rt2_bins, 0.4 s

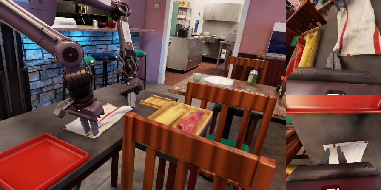R 509 -54 17, -3 31 -95, -100 -9 0, 25. L 505 203 25, 50 -59 -63, -82 -9 -56, 2. Base. Camera 964 -519 379, -46 82 -33, 85 51 8

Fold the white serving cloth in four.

0 128 128 128 128 128 128 197 128 130 128 130 105 128 249 128 128 128
